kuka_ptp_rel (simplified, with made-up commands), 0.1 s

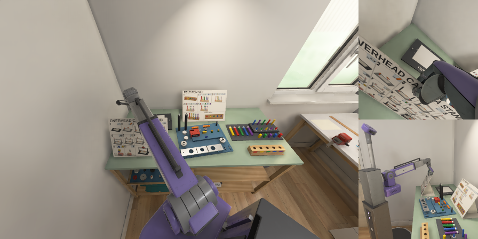R joints 16 101 122 -5 -91 31, 640 -158 1065, -30 32 -90, 61 -66 -44, 0, tips 15 40 121, 22 53 120, 6 53 121, -8 28 69, -16 29 61. Torso joints 683. Base. Head -49 44. Camera 11 109 1667, 48 -54 -69, -75 -66 0

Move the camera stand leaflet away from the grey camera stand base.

PTP_REL {A1 -0.25, A2 0.25, A3 -3.4, A4 -0.31, A5 0.11, A6 0.18}
